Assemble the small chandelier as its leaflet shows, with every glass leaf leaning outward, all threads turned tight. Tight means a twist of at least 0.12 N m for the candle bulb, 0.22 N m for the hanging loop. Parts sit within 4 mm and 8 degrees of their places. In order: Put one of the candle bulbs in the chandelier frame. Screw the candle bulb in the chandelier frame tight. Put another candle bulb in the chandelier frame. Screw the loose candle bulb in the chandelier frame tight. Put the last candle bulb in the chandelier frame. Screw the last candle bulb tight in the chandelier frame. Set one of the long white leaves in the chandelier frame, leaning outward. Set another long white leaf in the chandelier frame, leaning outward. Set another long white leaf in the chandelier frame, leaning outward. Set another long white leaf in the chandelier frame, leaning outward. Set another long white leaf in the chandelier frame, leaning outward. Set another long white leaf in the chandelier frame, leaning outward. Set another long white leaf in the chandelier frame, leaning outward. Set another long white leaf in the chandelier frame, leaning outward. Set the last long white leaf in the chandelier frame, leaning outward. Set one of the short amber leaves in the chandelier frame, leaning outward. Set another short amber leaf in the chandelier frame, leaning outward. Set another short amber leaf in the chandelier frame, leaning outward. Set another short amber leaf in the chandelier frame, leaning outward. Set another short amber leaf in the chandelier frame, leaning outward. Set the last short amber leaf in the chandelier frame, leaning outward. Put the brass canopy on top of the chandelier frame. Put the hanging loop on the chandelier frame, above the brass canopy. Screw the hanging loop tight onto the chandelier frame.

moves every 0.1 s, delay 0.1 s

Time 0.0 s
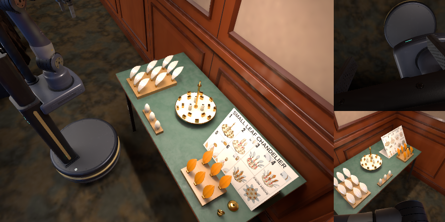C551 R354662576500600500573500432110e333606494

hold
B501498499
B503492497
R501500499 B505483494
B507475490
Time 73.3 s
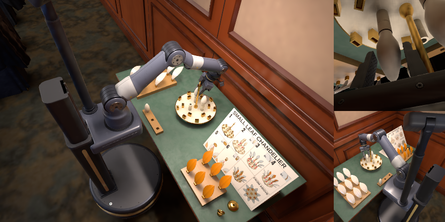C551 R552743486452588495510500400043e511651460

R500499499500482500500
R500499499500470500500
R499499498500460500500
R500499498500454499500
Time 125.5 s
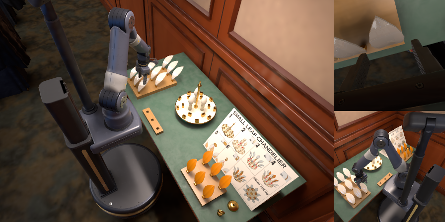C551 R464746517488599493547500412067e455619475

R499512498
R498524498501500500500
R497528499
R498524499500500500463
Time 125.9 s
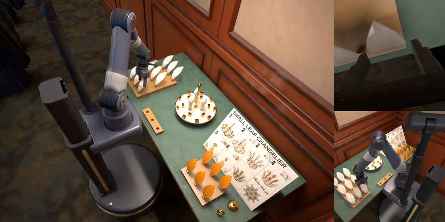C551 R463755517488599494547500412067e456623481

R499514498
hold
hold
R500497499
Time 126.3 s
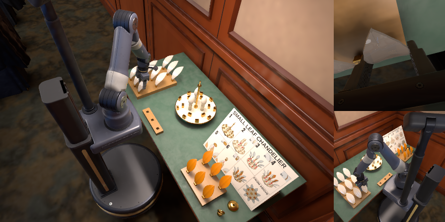C551 R463758517488599494547500412055e457626484

R500486499
R501473499
R501464498
R503462495500502500500
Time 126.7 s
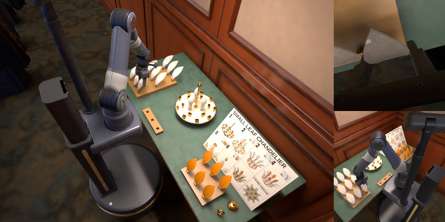C551 R463749517488599494547500412055e455620477

R513467484500506500500
R523474471500510500500
R532481461500514500500
R538486456500517499500
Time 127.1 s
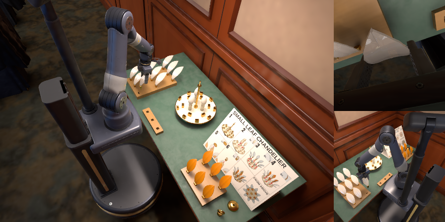C551 R472737506487599496533501406055e455613462

R541489456500518499500
R543490456500518499500
R545491458499518499500
R546492459499518499500
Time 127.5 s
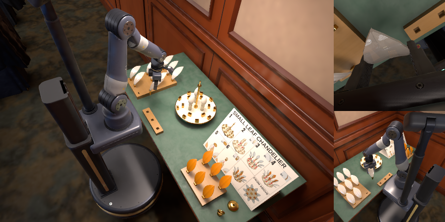C551 R491732487487599500507501400055e459610449

R548493462499518499500
R550494463499519499500
R551496465499519499500
R553496467499518499500
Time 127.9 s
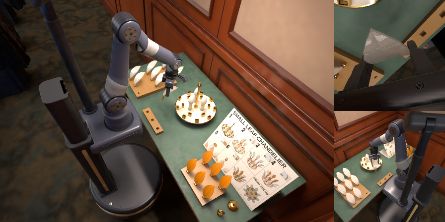C551 R512730471488599503478500402055e467611443

R554497469499518499500
R555498471499519499500
R557500473500519499500
R558501474500518499500
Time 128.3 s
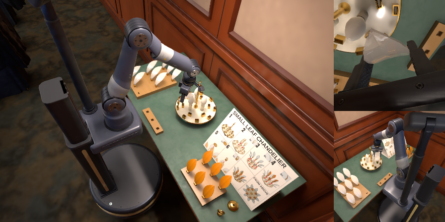C551 R536728459490599506452500412055e480616440

R558501476499518499500
R558502478499518499500
R559503480500518499500
R556505483500517499500
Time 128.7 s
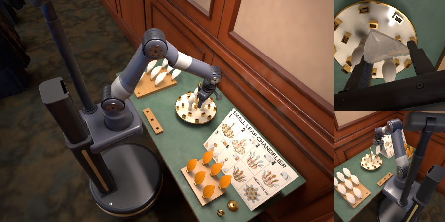C551 R562729449492599508430500428055e496626436

R543510488500513499500
R528515493500509499500
R513511497
hold
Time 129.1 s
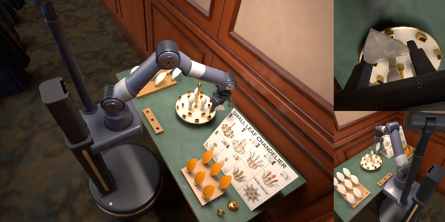C551 R576734445494599509421500439055e505635434

hold
hold
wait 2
R498499501
hold
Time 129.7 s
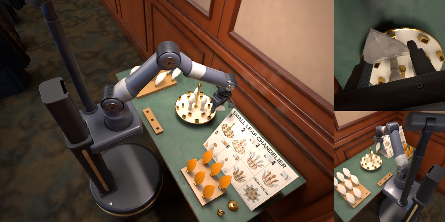C551 R576734445494599509421501439055e505635434

hold
hold
R499507500500500501500
R499516501
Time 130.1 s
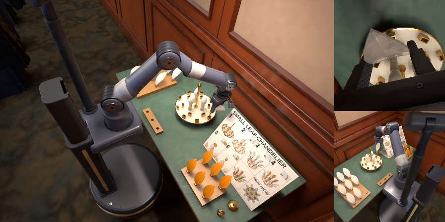C551 R575734445494599509421500439055e506636435

R499519501
R499516500
R499514499
R499513499
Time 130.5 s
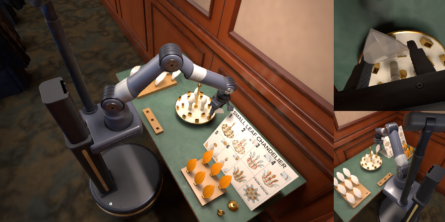C551 R575742446493599509421500439055e509639435

R499507500
R499502500
hold
hold
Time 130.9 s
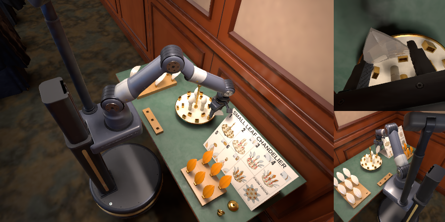C551 R575745446493599509421500439055e509640435

R498502500500500500512
hold
R499501500
hold
R499491500
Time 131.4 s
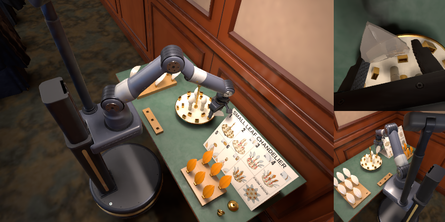C551 R575746446493599508421500439067e510640435

R500477499
R497465500500499500500
R490459502500497500500
R476463508500493500500
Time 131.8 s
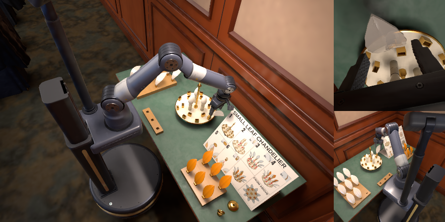C551 R574735446493599508422500438067e504634435

R458476515500489500500
R446488520500486501500
R442494523500484501500
R443498524500484500500
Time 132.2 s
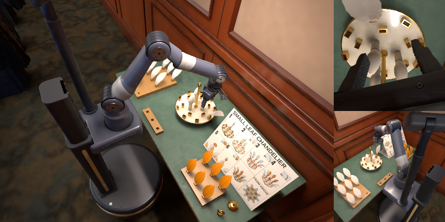C551 R556726453492599507434500425067e489621438

R443500526500484500500
R444500528501483501500
R446501529501483501500
R447502531500484501500
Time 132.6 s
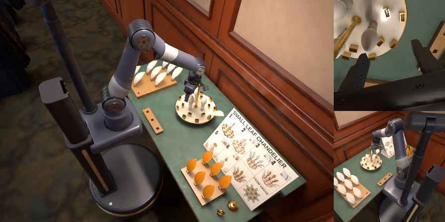C551 R531726465490599505455500411067e474613442

R448503533500484501500
R450503534501484501500
R451504535501484501500
R452505537501484501500
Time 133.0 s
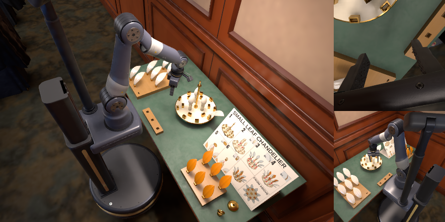C551 R509727479489599502478500403067e463610446

R452506539500484501500
R454507540500484501500
R455508542501484501500
R457509543501484501500
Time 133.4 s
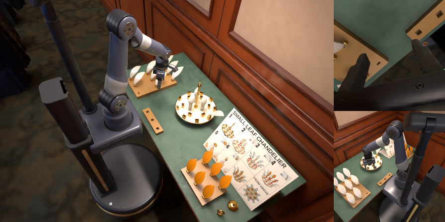C551 R488730496488599499502499400067e458611454

R458510544501484501500
R460510544501484501500
R461510546501484501500
R463511547501485501500
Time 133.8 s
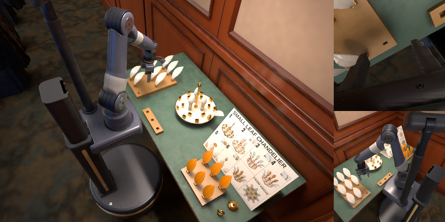C551 R470735515488599496527499404067e453615467

R464513547500485501500
R471517537500488501500
R482524523501493501500
R492521510
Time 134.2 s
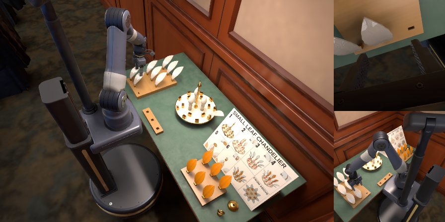C551 R456742532489599493545499411067e450622482

R498510503501499500500
hold
hold
hold
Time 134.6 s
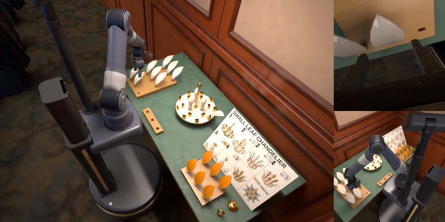C551 R455746534489599494547500412067e450624484

hold
hold
R501500498
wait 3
R499512499500500501500
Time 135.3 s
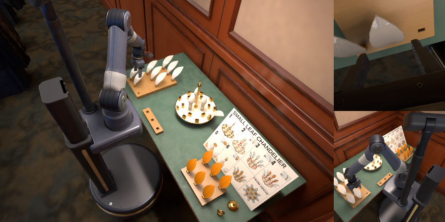C551 R455746534489599494547500412067e450624484

R499525499
R499529498
R498524498500500500463
R499514498
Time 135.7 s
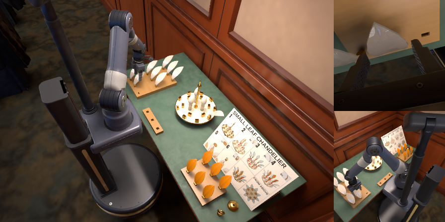C551 R454756534488599494547500412067e451630490

R500504499
hold
R500497499
R500485499
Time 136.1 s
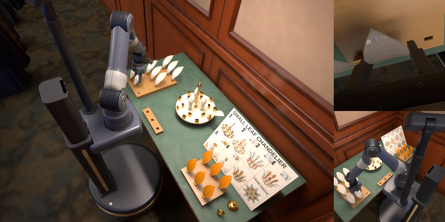C551 R454758534488599494547500412055e452630491

R500472499
R501464499
R503461499
R510462499500502500500
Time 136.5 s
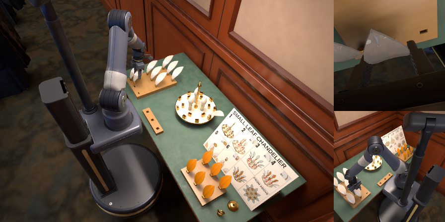C551 R454746534488599494547500412055e450623482

R520464499500503500500
R536472499500504500500
R550480499500506500500
R558487498500507500500
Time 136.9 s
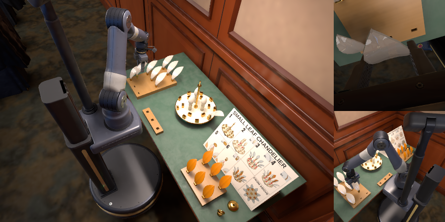C551 R466732533488599495542501409055e455619476

R561491496500507499500
R561493492500508499500
R561494489500508499500
R561494487500508499500
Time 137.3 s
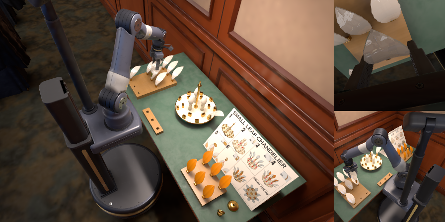C551 R493729531487599496531500405055e467622474

R560495484500508499500
R558496481500508499500
R557496478500508499500
R556497475500508499500
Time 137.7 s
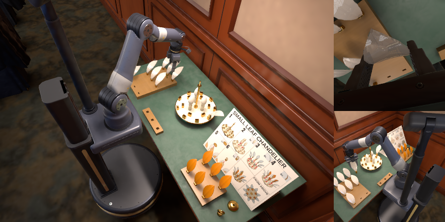C551 R519727525487599498519500402055e479627472

R555498472500508499500
R553499469500508499500
R552500466500508499500
R550501464500508499500
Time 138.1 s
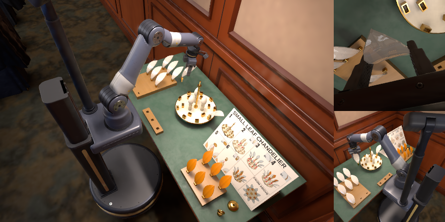C551 R544726512488599499507500400055e491632467

R548501461500508499500
R546501459500508499500
R544502457500508499500
R542504456500508499500
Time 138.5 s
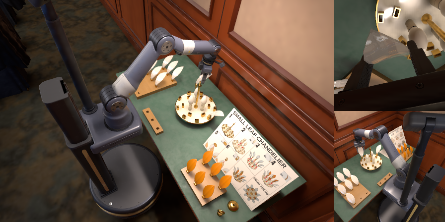C551 R565727495488599501495500400055e503639459

R541504454500508499500
R538505453500507499500
R536506453500507499500
R526511465500505500500
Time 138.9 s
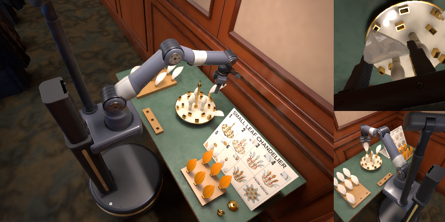C551 R583729475489599502483501401055e513648450

R515515479499503500500
R506510491
R501502497
hold
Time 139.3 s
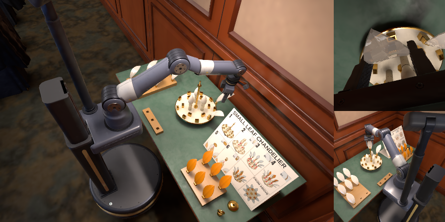C551 R589734467489599502479500402055e516653447

hold
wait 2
R498499500
hold
hold
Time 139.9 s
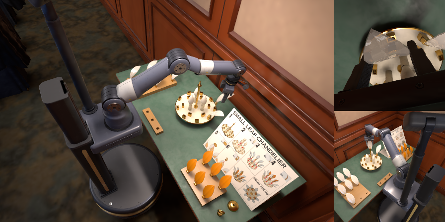C551 R589734467490599502479500402055e516653447

hold
R498507500
R498515500
R499518499
R500515499
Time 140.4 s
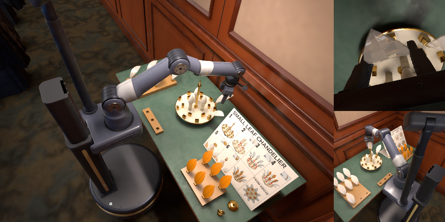C551 R589739467489599502479500402055e517654448

R499514499
R499513500
R499507500
hold
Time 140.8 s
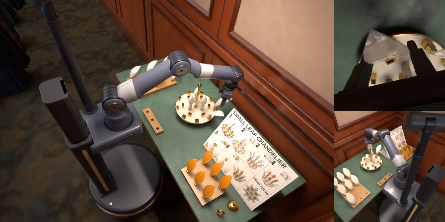C551 R589745467490599502479500402055e518657448

hold
R499501499500500500512
hold
R499500500
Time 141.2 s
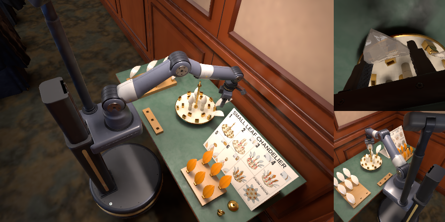C551 R589745467490599502479500402064e518657448

hold
R499491500
R500477499
R495468505501499500500
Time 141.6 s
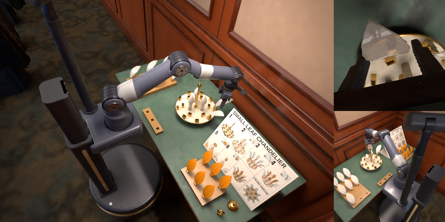C551 R589743467490599502479500402067e517655448

R483468517501497500500
R470476530500495500500
R461485539499494500500
R456492542500493501500
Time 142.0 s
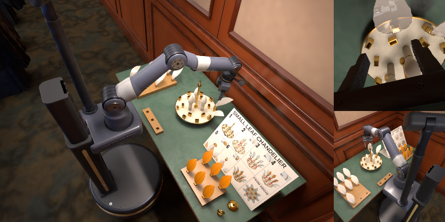C551 R580731477490599502484500401067e508643453

R455494541500493501500
R454494540500493500500
R451494540500492500500
R451495538501492501500
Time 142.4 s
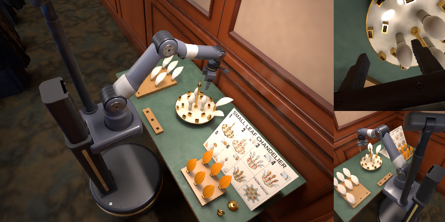C551 R560729495490599500495500400067e497634461

R450496537501493501500
R449496536500493501500
R448497535500492501500
R448498533500493501500
